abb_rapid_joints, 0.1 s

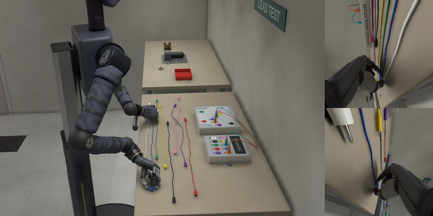R joints -42 29 -27 112 -59 -87 58, 152 -381 11, -22 -75 -62, 94 -33 5, 10, tips 12 29 124, 15 65 125, 6 44 74, -10 40 66, -21 39 59. L joints 19 39 -90 105 -36 -94 57, 358 243 11, 27 73 -63, -95 31 -5, 10, tips 13 -29 124, 15 -65 125, 6 -43 75, -10 -40 66, -21 -39 60. Torso joints 831. Base. Camera -218 -1632 1008, 29 85 -43, 94 -34 -2
T_ROB_R: MoveAbsJ [-42.0,28.7,-27.5,111.6,-59.4,-87.3,58.4], vmax, fine, tool0;
T_ROB_R: g_MoveTo 10.2;
T_ROB_R: Set_thumb [12.5,29.0,124.2];
T_ROB_R: Set_index [15.3,64.6,125.4];
T_ROB_R: Set_middle [6.5,43.8,74.2];
T_ROB_R: Set_ring [-9.9,39.9,65.8];
T_ROB_R: Set_little [-21.1,39.3,59.4];
T_ROB_L: MoveAbsJ [19.5,39.1,-89.9,104.8,-36.1,-93.8,56.6], vmax, fine, tool0;
T_ROB_L: g_MoveTo 9.9;
T_ROB_L: Set_thumb [12.6,-29.3,123.7];
T_ROB_L: Set_index [15.3,-65.2,125.1];
T_ROB_L: Set_middle [6.4,-43.3,74.7];
T_ROB_L: Set_ring [-9.9,-40.1,65.8];
T_ROB_L: Set_little [-21.0,-38.7,59.7];
Set_torso [830.6];
Set_base [0.0,0.0,0.0];

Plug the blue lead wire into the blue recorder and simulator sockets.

T_ROB_R: MoveAbsJ [-42.0,28.7,-27.4,111.5,-59.2,-87.1,58.5], vmax, fine, tool0;
T_ROB_R: g_MoveTo 10.3;
T_ROB_R: Set_thumb [16.5,29.0,124.2];
T_ROB_R: Set_index [15.4,64.3,125.5];
T_ROB_R: Set_middle [6.4,44.2,73.8];
T_ROB_R: Set_ring [-10.0,39.6,65.2];
T_ROB_R: Set_little [-21.7,39.0,59.4];
T_ROB_L: MoveAbsJ [19.5,39.2,-89.9,104.7,-36.0,-93.6,56.6], vmax, fine, tool0;
T_ROB_L: g_MoveTo 10.6;
T_ROB_L: Set_thumb [15.9,-28.8,124.7];
T_ROB_L: Set_index [14.6,-64.5,125.0];
T_ROB_L: Set_middle [6.4,-43.2,74.6];
T_ROB_L: Set_ring [-9.9,-40.1,65.4];
T_ROB_L: Set_little [-20.7,-38.7,59.7];
